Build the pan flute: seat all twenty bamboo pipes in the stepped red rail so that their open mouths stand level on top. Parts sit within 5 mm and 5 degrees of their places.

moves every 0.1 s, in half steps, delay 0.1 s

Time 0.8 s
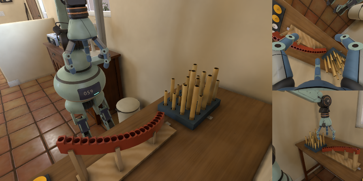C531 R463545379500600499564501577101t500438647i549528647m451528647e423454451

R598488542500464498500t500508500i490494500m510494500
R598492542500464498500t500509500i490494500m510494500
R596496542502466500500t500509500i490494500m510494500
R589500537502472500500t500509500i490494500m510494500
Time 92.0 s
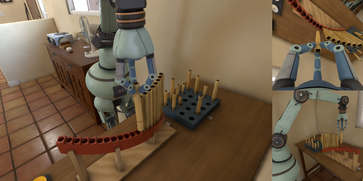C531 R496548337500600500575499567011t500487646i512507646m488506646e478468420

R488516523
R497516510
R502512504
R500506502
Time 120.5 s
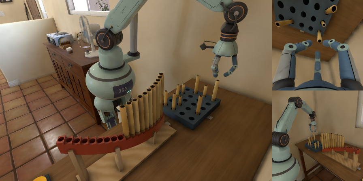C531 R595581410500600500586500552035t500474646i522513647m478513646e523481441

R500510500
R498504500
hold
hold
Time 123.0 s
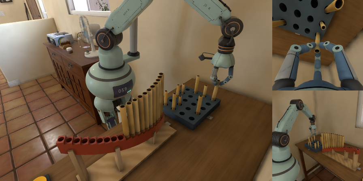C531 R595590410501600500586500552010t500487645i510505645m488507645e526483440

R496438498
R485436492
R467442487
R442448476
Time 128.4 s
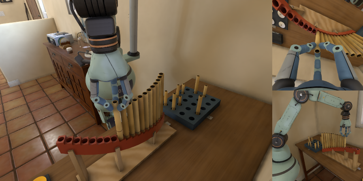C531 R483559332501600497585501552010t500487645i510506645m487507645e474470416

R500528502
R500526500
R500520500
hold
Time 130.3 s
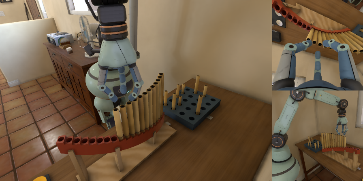C531 R490553339501600496585501552034t500474647i521513646m478513647e476466422

R581496574
R579498572
R581500574502500498500
R581502572504502498500
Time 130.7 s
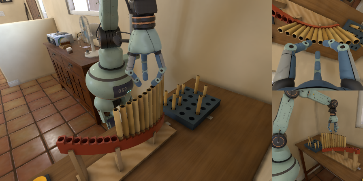C531 R510552357501600496586501551034t500474647i521513646m478512647e480460436

R581502572
R581504572502502500500
R581506574
R579508574
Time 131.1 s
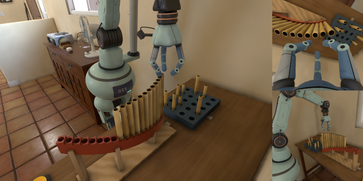C531 R528553373500600497587501550034t500474647i521513646m478512647e483458442

R577514576502502498500
R573522574
R571530573
R569536575502502500500
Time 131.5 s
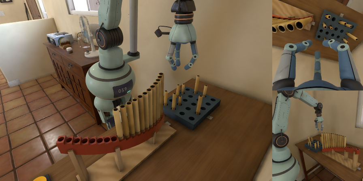C531 R544558390501600498587501549034t500474647i521513646m478512647e487458446

R569538577
R569538577
R567538577502500498500
R567540577504502498500
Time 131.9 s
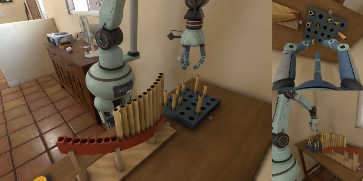C531 R557565404500600498588501548034t500474647i521513646m478512647e493459447

R567540575
R567542575
R559542568
R551542557
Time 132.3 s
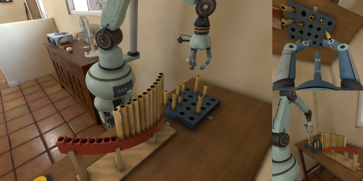C531 R573575423500600500588500547034t500474647i521513646m478512647e505464449

R536540542
R525538529
R513530515
R504520504
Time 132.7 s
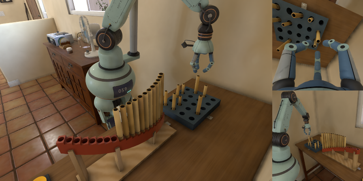C531 R579583430500600500588500547034t500474647i521513646m478512647e512468449

R500510500
hold
hold
hold
R500510500
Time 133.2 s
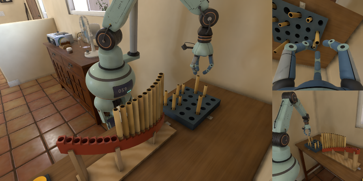C531 R579584430501600500588499547034t500474647i521513646m478512647e513469449

R500522500
R500536500
R500540500
R500534500
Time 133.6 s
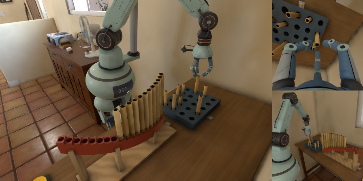C531 R579590430500600500588499547034t500474647i521513646m478512647e516471448

R498524500
hold
hold
R500500500
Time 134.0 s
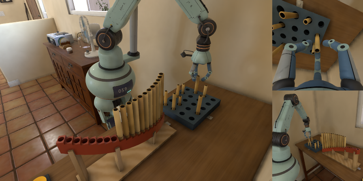C531 R579594430500600500588499547034t500474647i521513646m478512647e517473448

hold
Rt500506500i495497500m505497500
Rt500512500i490494500m511494500
Rt500510500i492495500m508495500
Rt500505498i493496497m507496497
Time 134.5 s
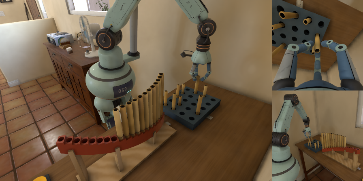C531 R579594430501600500588499547017t500484647i515508647m485508647e518473448

Rt500503500i496498500m504498500
Rt500506497i493496496m508496496
Rt500513495i486492493m515492492
Rt500517491i479488486m521488486
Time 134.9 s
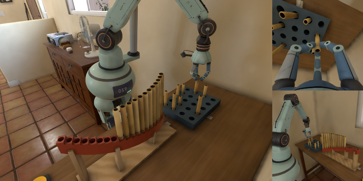C531 R579594430501600500588499547011t500487646i512507646m488507646e518473448

R500498500i480489487
R500488500t500515492
R500472500m521488486
R500452500500502502500
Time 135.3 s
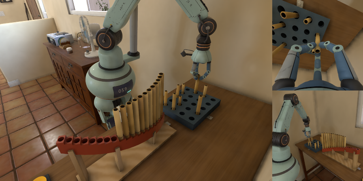C531 R579591430501600500588499547010t500488646i511506645m488507646e516471448

R498438498
R485434490500500500500
R470438481
R447440467
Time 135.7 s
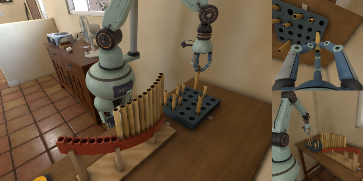C531 R576578428501600500588500547010t500488646i511506645m488507646e508465450

R430442457
R421448450
R415454449
R412458451i481491488m521487486
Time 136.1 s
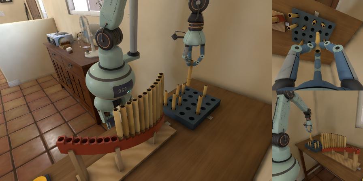C531 R559566417501600500588499547010t500488646i511506645m488507646e493458451

R410462453
R410464453
R410466453
R408470453
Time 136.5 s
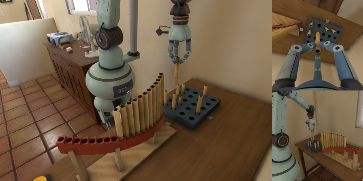C531 R542559408501600500588499547010t500488646i511506645m488507646e482455454

R407472448
R411474445500500502500
R413480441
R416486435
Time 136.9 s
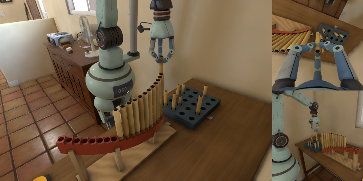C531 R520553395501600500588499547010t500488646i511506645m488507646e473452458

R419488428
R424490420
R426492418
R430494415i481492488
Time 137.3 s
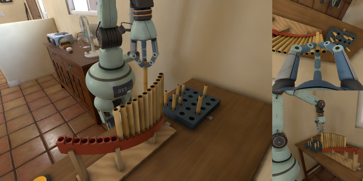C531 R503550379501600500588499547010t500488646i511506645m488507646e473453453

R430494413
R432494413
R434494413
R433496411
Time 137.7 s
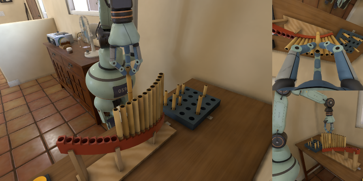C531 R490549363501600500588499547010t500488646i510507645m488506646e474456444

R435496411
R443496412
R450496415
R466498420
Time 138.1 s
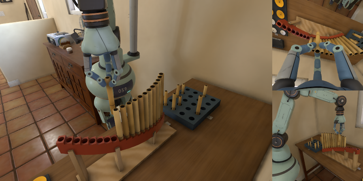C531 R477548344500600500588500547010t500488646i510507645m488506646e472462429

R485502432
R507508446
R520514460
R520518478
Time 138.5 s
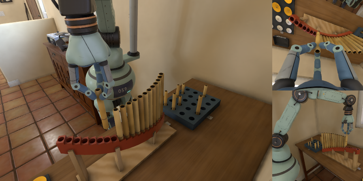C531 R475549329500600500588500547010t500488646i510507645m488506646e471471415

R511518493
R504512498
R502506500
hold
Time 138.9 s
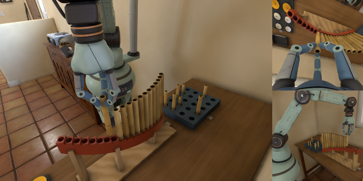C531 R477552328500600500588500547010t500488646i510507645m488506646e472472413

Rt499514492i482492489m522488485
hold
hold
R504506500
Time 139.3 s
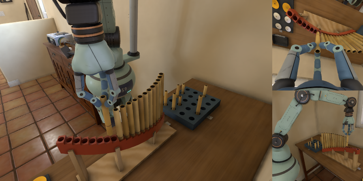C531 R477552328500600500588500547010t500488646i511507645m488507646e472472413

R508510501498500498500
R508512503
R506510503498500498500
R504512500
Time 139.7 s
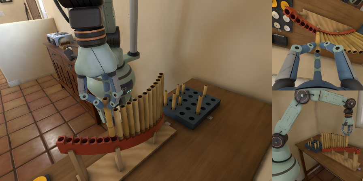C531 R478554329501600499588500547010t500488646i511507645m488507646e472472414

R502516500498500500500
R500520500
R500518500
R500512500
